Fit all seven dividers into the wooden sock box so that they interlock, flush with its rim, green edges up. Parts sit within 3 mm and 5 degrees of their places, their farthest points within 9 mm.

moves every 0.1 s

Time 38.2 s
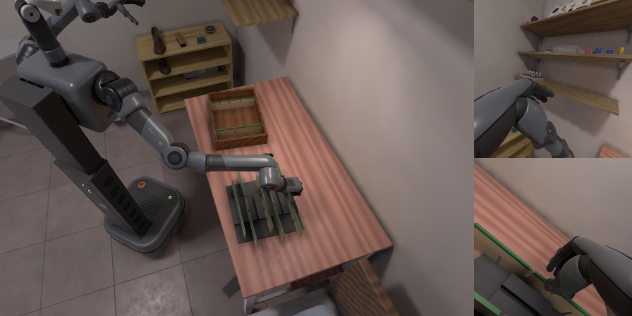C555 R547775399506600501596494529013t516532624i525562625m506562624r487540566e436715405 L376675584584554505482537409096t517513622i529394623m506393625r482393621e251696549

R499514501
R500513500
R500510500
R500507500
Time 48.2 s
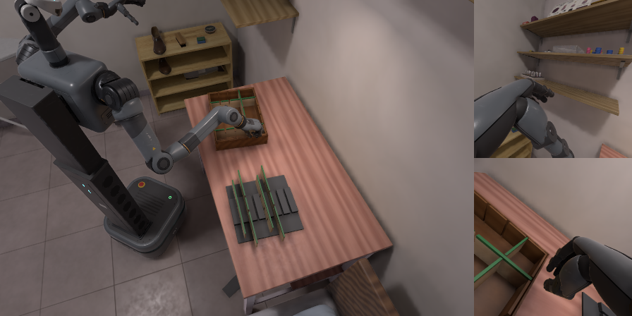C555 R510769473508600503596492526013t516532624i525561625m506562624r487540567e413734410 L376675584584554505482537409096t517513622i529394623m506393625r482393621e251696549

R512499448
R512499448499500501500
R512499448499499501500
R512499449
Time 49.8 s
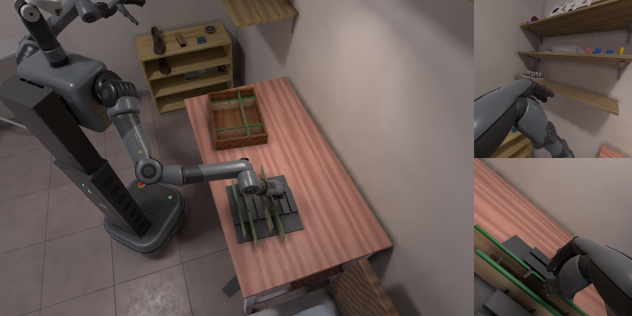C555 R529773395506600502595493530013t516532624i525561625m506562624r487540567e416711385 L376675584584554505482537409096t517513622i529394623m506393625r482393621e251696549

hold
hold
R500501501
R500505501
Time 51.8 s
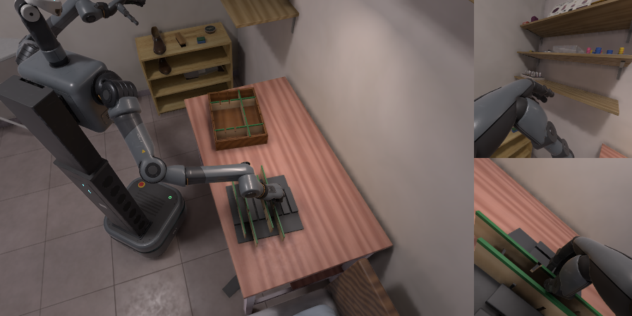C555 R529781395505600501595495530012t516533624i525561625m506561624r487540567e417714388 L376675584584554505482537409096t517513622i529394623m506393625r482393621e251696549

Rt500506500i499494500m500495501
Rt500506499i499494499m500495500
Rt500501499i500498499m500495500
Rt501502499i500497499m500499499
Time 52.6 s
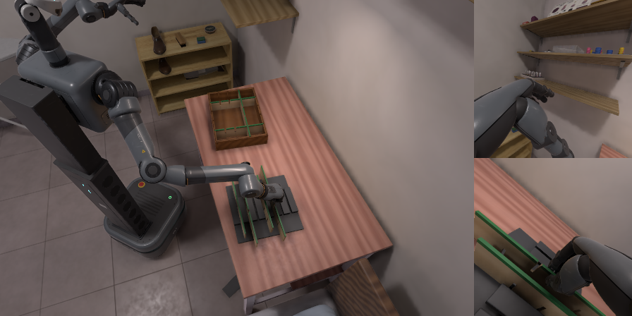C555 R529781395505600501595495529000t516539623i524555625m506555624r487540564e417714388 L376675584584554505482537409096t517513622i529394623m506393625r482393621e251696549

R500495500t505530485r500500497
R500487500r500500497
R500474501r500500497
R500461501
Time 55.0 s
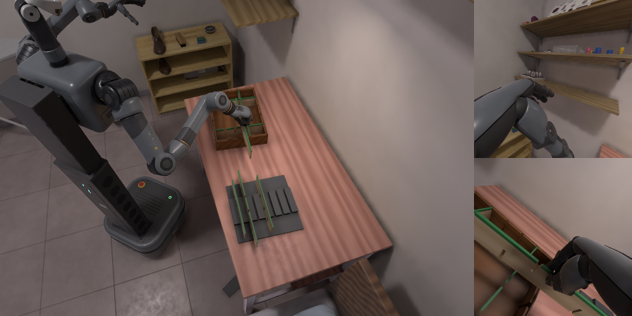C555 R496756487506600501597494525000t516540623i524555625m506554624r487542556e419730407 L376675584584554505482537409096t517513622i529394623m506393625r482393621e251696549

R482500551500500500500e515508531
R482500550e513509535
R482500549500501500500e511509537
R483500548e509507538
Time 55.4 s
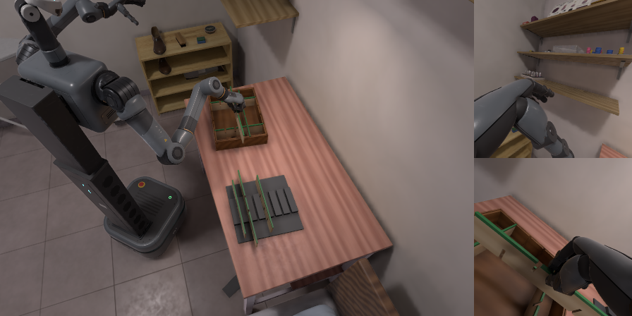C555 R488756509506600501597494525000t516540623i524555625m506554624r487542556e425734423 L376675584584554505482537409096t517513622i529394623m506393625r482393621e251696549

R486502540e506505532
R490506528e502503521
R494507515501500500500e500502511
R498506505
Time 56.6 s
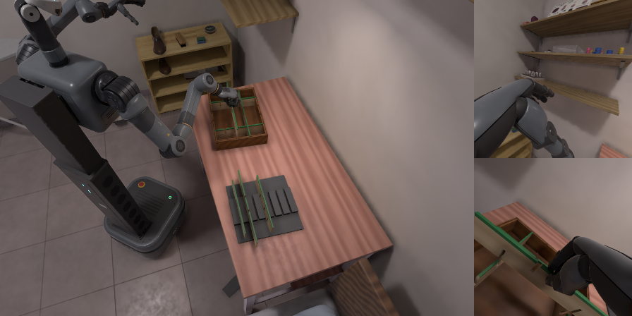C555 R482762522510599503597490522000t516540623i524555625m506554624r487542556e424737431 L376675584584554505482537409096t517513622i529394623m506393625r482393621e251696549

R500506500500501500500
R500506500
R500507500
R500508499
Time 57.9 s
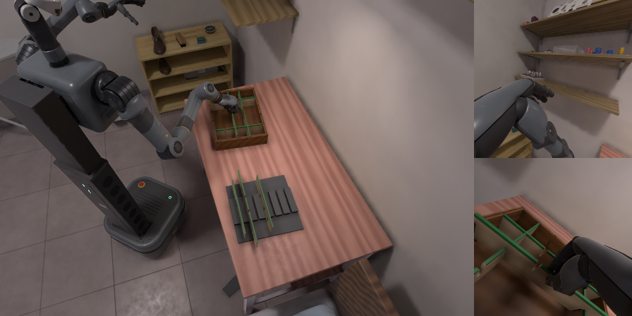C555 R482775522510599503597490522000t516539623i524555625m506554624r487542556e421738430 L376675584584554505482537409096t517513622i529394623m506393625r482393621e251696549

R501519498e500500499
R501516498
R500510499
hold
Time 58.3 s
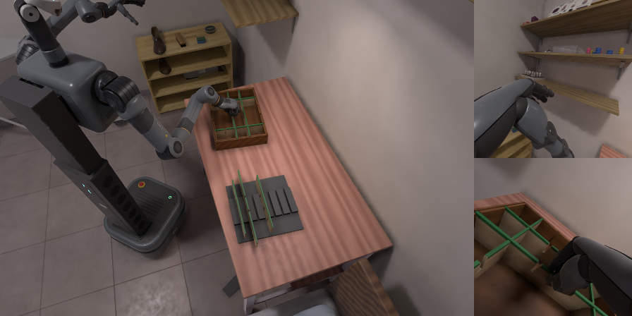C555 R482780523510599504597489522000t516540623i524555625m506554624r486543556e420738430 L376675584584554505482537409096t517513622i529394623m506393625r482393621e251696549

R500507499
hold
R500507498t503523490i499485494m500490495
Rt501508497i500495498m500497498
R500506498t500499500i500501500m500501500
Rt500499500i500501500m500501500
Rt500498500i500501500m500501500
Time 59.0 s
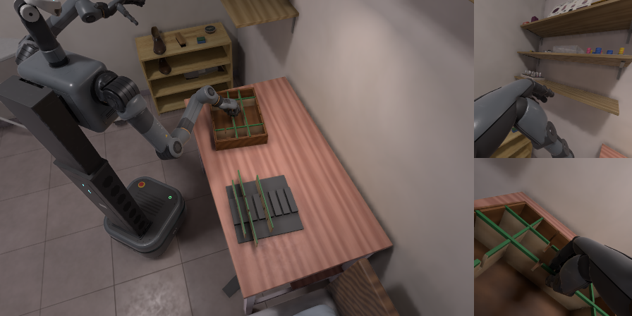C555 R482781522510599503597490522002t516538623i524557625m506557624r486543556e420738430 L376675584584554505482537409096t517513622i529394623m506393625r482393621e251696549

Rt500498500i500501500m500502500
R500500500t500495500i501505499m500505500r500499502
Rt500494500m500505500r500499505
R500497500t501496500m500503500r500497507
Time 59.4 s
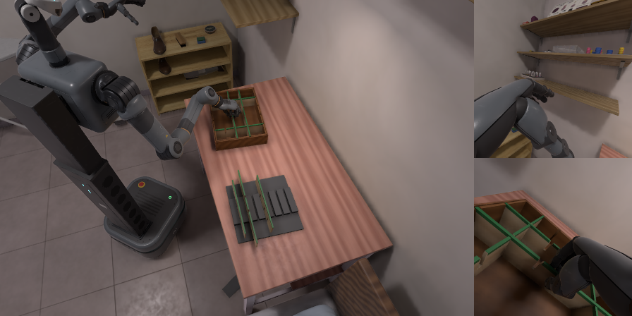C555 R482781522510599503597490522010t516534623i525561624m506561624r487542558e420738430 L376675584584554505482537409096t517513622i529394623m506393625r482393621e251696549

R500490500i500501500r500498507
R501482499r500499505
R501474494r500500503
R502471486
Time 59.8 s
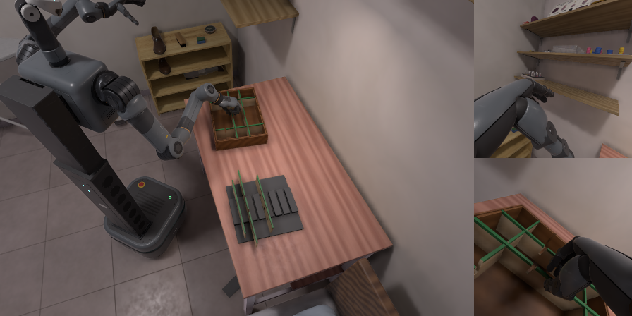C555 R482774521510599503597490522013t517532623i525562624m506561624r487540565e421738429 L376675584584554505482537409096t517513622i529394623m506393625r482393621e251696549

R504481471r500500501
R506492458499499501500e495491463
R507498451e492487457
R507499448500499501500
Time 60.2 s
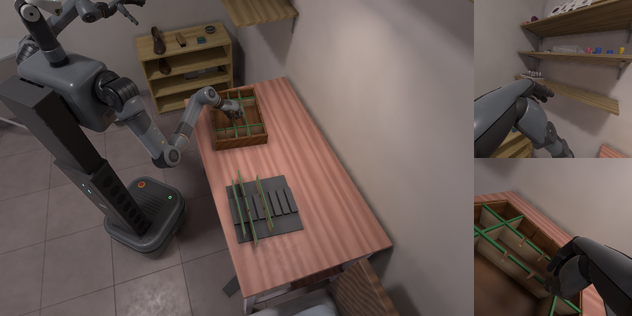C555 R485769504509600503597490523013t517532623i525562624m506561624r487540566e419734415 L376675584584554505482537409096t517513622i529394623m506393625r482393621e251696549

R507499447
R507500447500499500500
R508500448
R508500448499499500500
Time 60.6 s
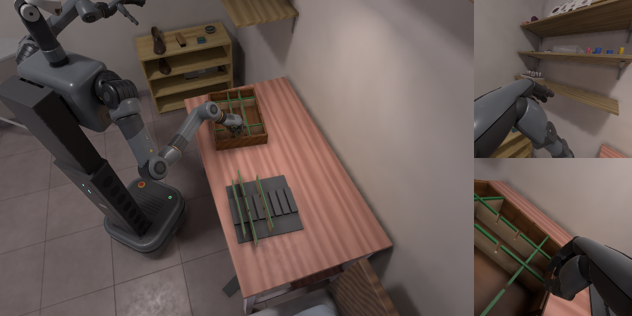C555 R488769481509600503597491524013t517532623i525562624m506561624r487540566e410726397 L376675584584554505482537409096t517513622i529394623m506393625r482393621e251695549

R508500447499499501500e483476467
R507499447e484474469
R507499447
R508499448500499500500
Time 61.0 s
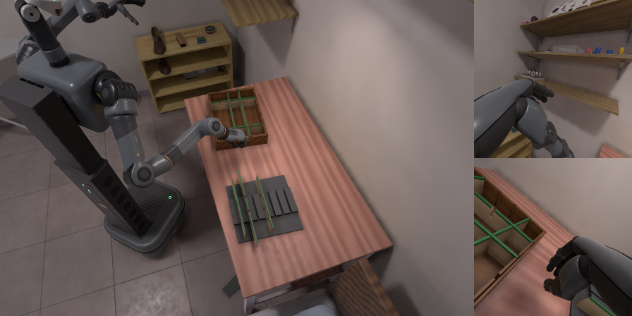C555 R492769457508600502596492525013t517532623i525562624m506561624r487540566e403716384 L376675584584554505482537409096t517513622i529394623m506393625r482393621e251696549

R508500447
R508500447e483481485
R508499447499500501500e479493493
R508499447499499501500e478501499
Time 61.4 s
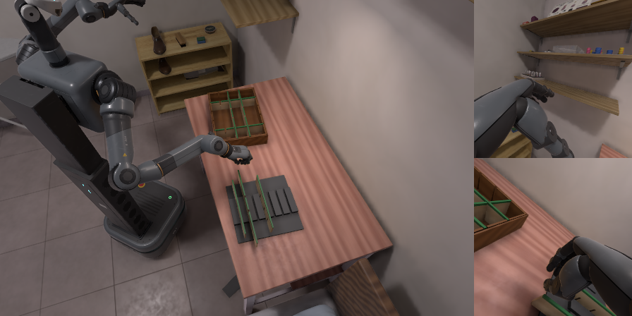C555 R495769434507600502596492527013t517532623i525562624m506561624r487540566e394708377 L376675584584554505482537409096t517513622i529394623m506393625r482393621e251696549

R508499447e481503501
R507500447e485504502
R507500447e490506503
R508499448500499500500e494508505
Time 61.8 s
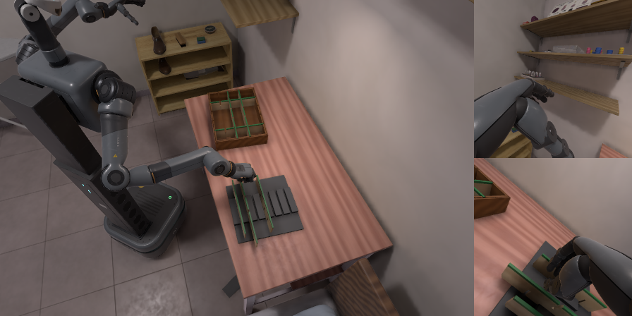C555 R499769410507600502596493528013t517532623i525562624m506561624r487540566e387709378 L376675584584554505482537409096t517513622i529394623m506393625r482393621e251696549

R508500450e499512508
R507502455499499501500e502514510
R505507467e504514509
R503511480e504508506
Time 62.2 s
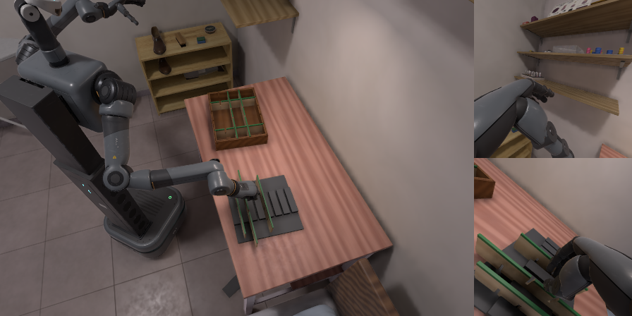C555 R502770391506600502595494529013t517532623i525562624m506561624r487540566e388715381 L376675584584554505482537409096t517513622i529394623m506393625r482393621e251696549

R501510491
R500507498
hold
R500501500
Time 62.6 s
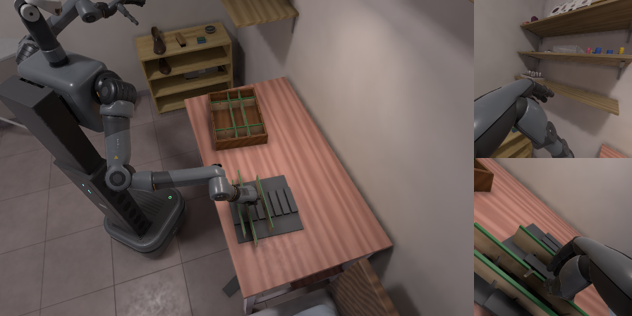C555 R502774388506600501595494529013t517532623i525562624m506561624r487540566e389716382 L376675584584554505482537409096t517513622i529394623m506393625r482393621e251695548

hold
hold
R499504501
R498508502
R499512501
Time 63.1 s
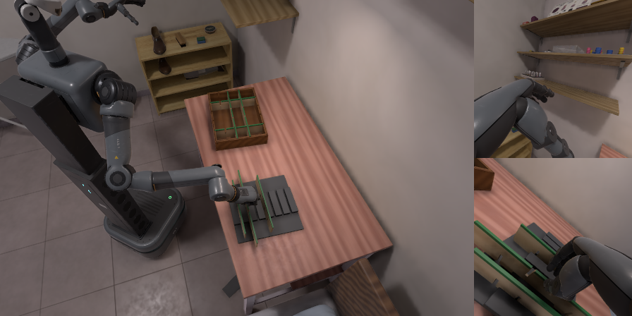C555 R502775389506600501595494529013t517532623i525562624m506561624r487540566e389716383 L376675584584554505482537409096t517513622i529394623m506393625r482393621e251695548

R500513500
R500511500
R499507500
R499503500
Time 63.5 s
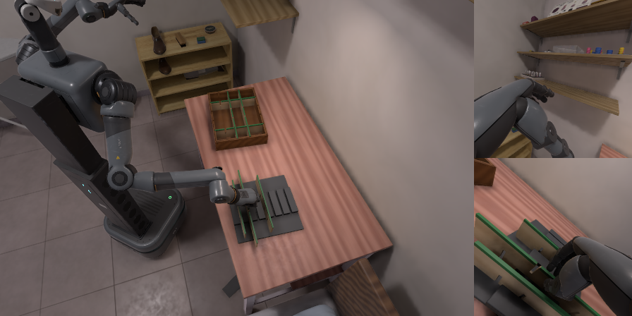C555 R502780389506600501595494529013t517532623i525562624m506561624r487540566e389718384 L376675584584554505482537409096t517513622i529394623m506393625r482393621e251695548

R500501500
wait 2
Rt500501500i500498500m500499500
Rt500503500i500496500m500496500
hold
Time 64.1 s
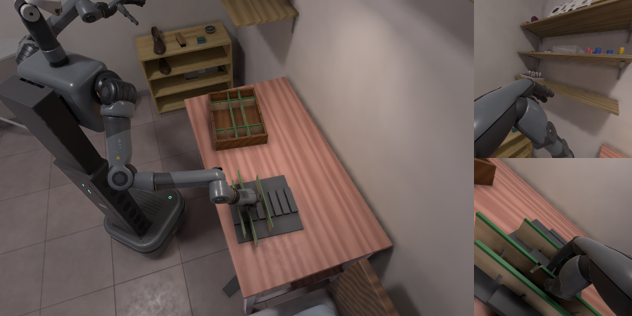C555 R502780389506600501595494529011t517533623i525560624m506560624r487540566e389718384 L376675584584554505482537409096t517513622i529394623m506393625r482393621e251695548

Rt500503500i500496500m500496500
Rt500503500i500496500m500496500
Ri500496500m500496500
Rt500503500i500495500m500496500
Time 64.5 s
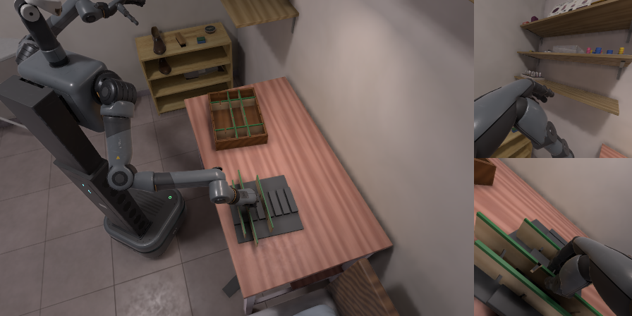C555 R502780389506600501595494529003t517536623i524556625m506555624r487540566e389718384 L376675584584554505482537409096t517513622i529394623m506393625r482393621e251695548

Rt500498500i500501500m500496500
Rt501510497i500495498m500497498r500500499
Rt503522491i499490495m500492495r500500497
R500499500t504532485i499484493m500488492
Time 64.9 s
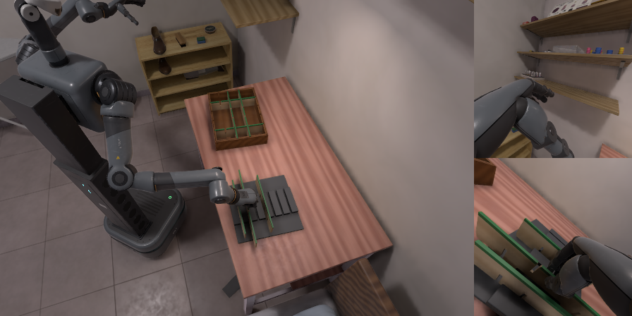C555 R501780389506600501595494529000t517537623i524555624m506553624r487540565e389718384 L376675584584554505482537409096t517513622i529394623m506393625r482393621e251695548

R500491500t504529486r500500497
R500481500r500500497
R499467500
R500457502501500500500i499484493r500500497e496494495
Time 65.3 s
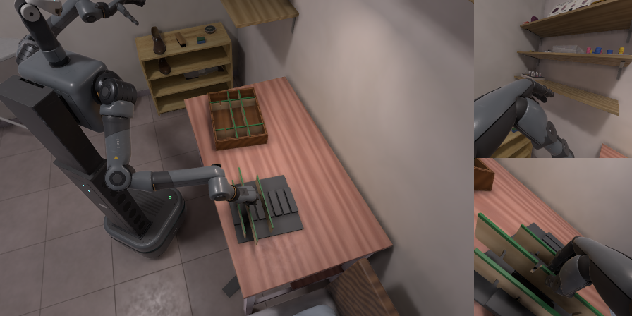C555 R501772389506600501595494529000t517539622i524555624m506553623r487540562e388715382 L376675584584554505482537409096t517513622i529394623m506393625r482393621e251695548

R499456505e497500500
R497463510r500500497e497500500
R495478523
R492491537
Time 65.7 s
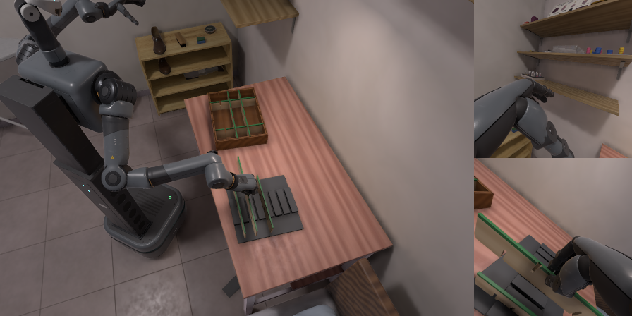C555 R500757394506600502596494529000t517539622i524554624m506553623r487540559e386716382 L376675584584554505482537409096t517513622i529394623m506393625r482393621e251696549

R489498547500501500500r500501499
R487500551
R488501554
R488501553r500501499
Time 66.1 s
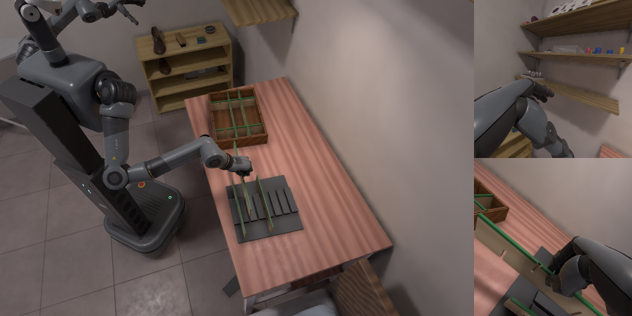C555 R495756416507600501596493528000t517539622i524554624m506553623r487541558e383722387 L376675584584554505482537409096t517513622i529394623m506393625r482393621e251696549

R487501553e501512512
R487501553500500500500e504511512
R487501553
R488500553500500501500
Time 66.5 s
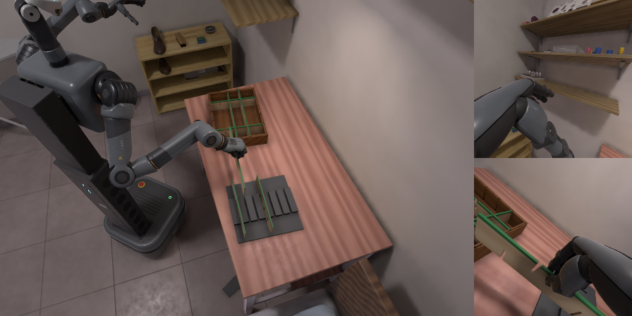C555 R489756439507600501596493527000t517539622i524554624m506553623r487542557e384728394 L376675584584554505482537409096t517513622i529394623m506393625r482393621e251696549

R488500553500501501500e511515519
R488501553e513512516
R487501553500500500500e514512518
R487500553e515515523
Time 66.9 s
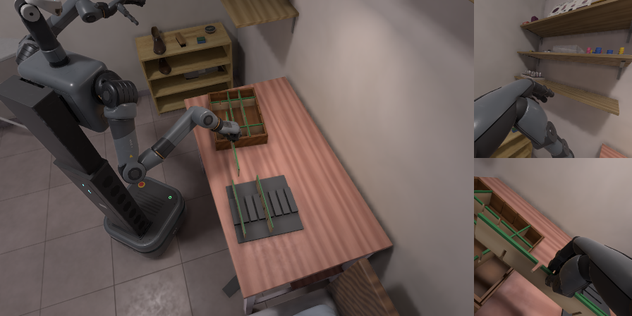C555 R484756463506600501596494526000t517539622i524554624m506553623r487542557e389734402 L376675584584554505482537409096t517513622i529394623m506393625r482393621e251695549

R487500553500500500500e515515527
R488501552
R488501553500501500500
R488500553
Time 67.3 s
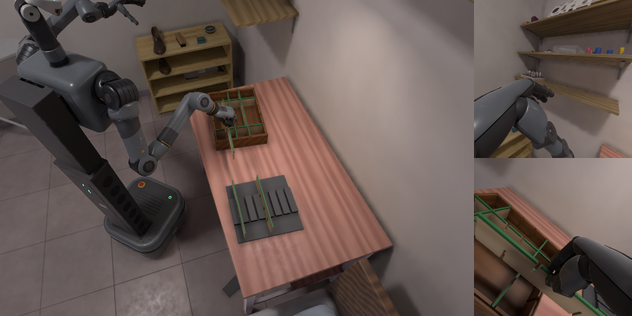C555 R478756486506600501597494525000t517539622i524554624m506553623r487542557e396740415 L376675584584554505482537409096t517513622i529394623m506393625r482393621e251696549

R487500552
R487500552500500500500
R488500550
R489501546
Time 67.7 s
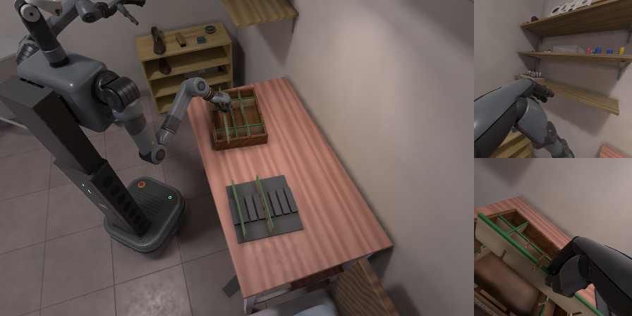C555 R473756509506600501597494525000t517539622i524554624m506553623r487542557e402744432 L376675584584554505482537409096t517513622i529394623m506393625r482393621e251696549

R492504535e510501523
R495506522500501500500e511499510
R498507509e507499501
R499505502
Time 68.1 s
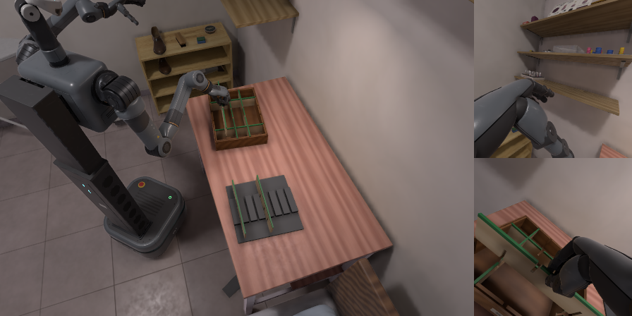C555 R470759521506600501597494524000t517539622i524554624m506553623r487542557e406744438 L376675584584554505482537409096t517513622i529394623m506393625r482393621e251696549

R500503499
hold
hold
hold
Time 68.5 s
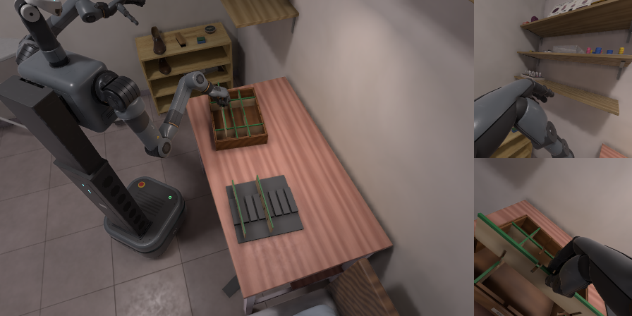C555 R470759520506600501597494524000t517539622i524554624m506553623r487542557e406744438 L376675584584554505482537409096t517513622i529394623m506393625r482393621e251696549

R499502498502499498500
R498505497504498497500
R499506497503499498500
R500505499
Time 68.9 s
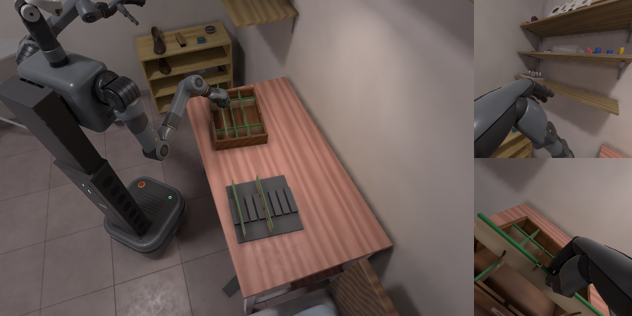C555 R470761520509599505596490525000t517539622i524554624m506553623r487542557e404744434 L376675584584554505482537409096t517513622i529394623m506393625r482393621e251696549

R500506500
R500506500
R500507500
R499508500
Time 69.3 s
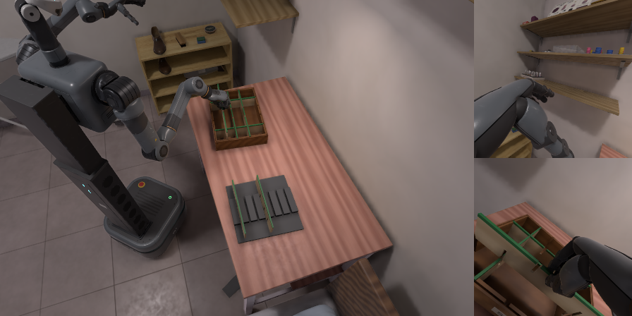C555 R470764520509599505596490525000t517539622i524554624m506553623r487542557e403744433 L376675584584554505482537409096t517513622i529394623m506393625r482393621e251696549

hold
R500502500
hold
hold
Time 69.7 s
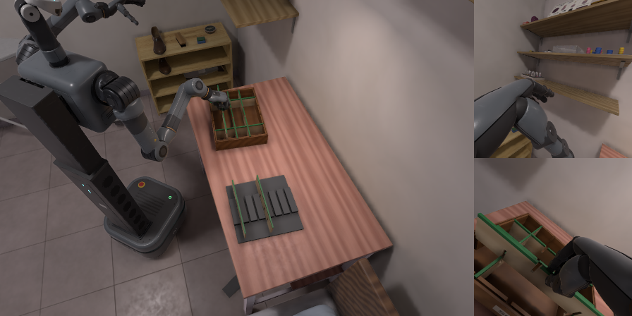C555 R470765520509599505596490525000t517538622i524554624m506553623r487542557e403744433 L376675584584554505482537409096t517513622i529394623m506393625r482393621e251696549

R501505500
R501511500500500501500
R500518500t504527487i499483492r500501500
R500523500
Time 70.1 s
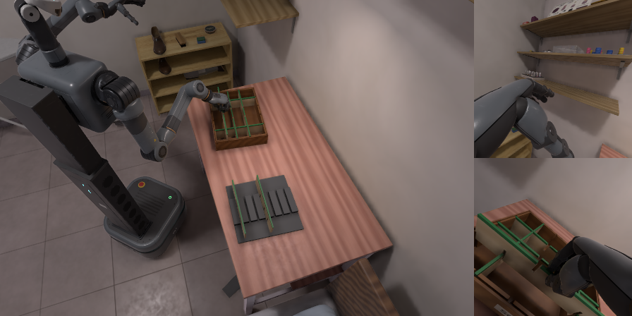C555 R470770520508600505596491525000t517539622i524554624m506553623r487542557e402744433 L376675584584554505482537409096t517513622i529394623m506393625r482393621e251696549

R500523500
R500521499
R500518499
R500513498
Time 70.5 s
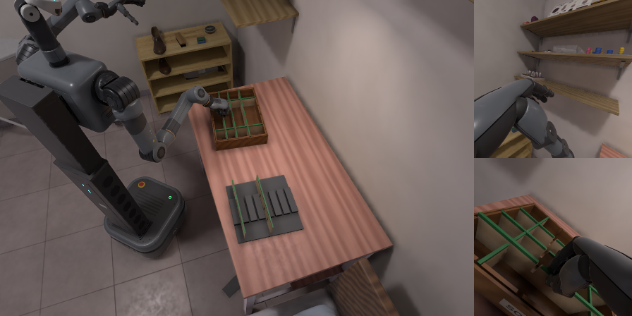C555 R470778520508600505596491525000t517539622i524554624m506553623r486543557e401744432 L376675584584554505482537409096t517513622i529394623m506393625r482393621e251696549

R500508499
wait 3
R501504499t502514495i499491497m500494497
R501503499t500501500i500499500m500499500
Rt500499500i500501500m500501500
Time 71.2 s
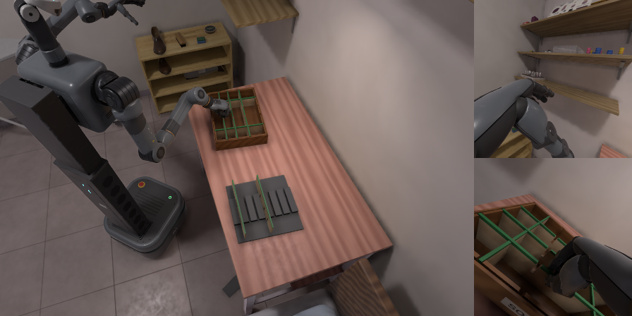C555 R470779520508600505596491525001t517537623i524555625m506554624r486543557e400744432 L376675584584554505482537409096t517513622i529394623m506393625r482393621e251696549

Rt500499500i500501500m500501500
Rt500498500i500502500m500502500
Rt500498500i500503500m500503500
Rt500497500i500504500m500504500
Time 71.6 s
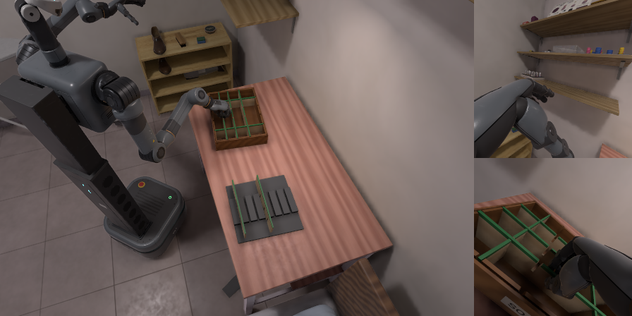C555 R470780520508600505596491525006t517535623i524558625m506557624r486543557e400744432 L376675584584554505482537409096t517513622i529394623m506393625r482393621e251696549

Ri500503500m500503500
R500495500t500499500i500503500m500503500r500499503
R500487500r500499505e504499499
R502479497t500499501m500502501r500499505e505499498
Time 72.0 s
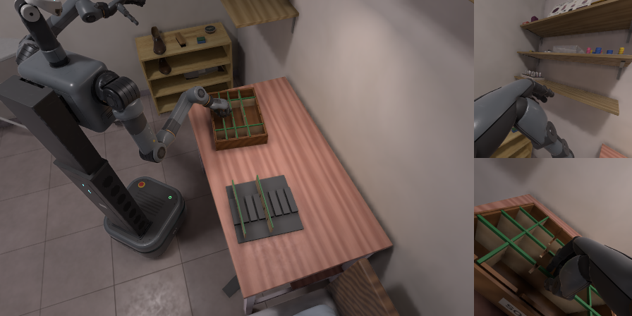C555 R470776520508600505596491525011t517533623i525561625m506560624r487542560e401744432 L376675584584554505482537409096t517513622i529394623m506393625r482393621e251696549

R504474492r500499505e504499496
R507479481m500501501r500499505e502497488
R512489467r500499504
R517497457
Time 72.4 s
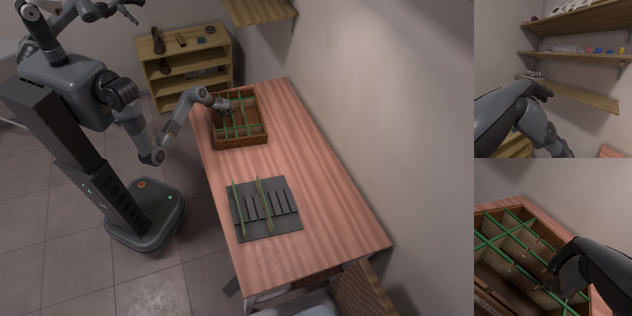C555 R474769509508600505596491525013t517532624i525561625m506561625r487541566e402743426 L376675584584554505482537409096t517513622i529394623m506393625r482393621e251695548

R519499452500499501500
R519499450r500500501
R519499450
R519499450499500500500
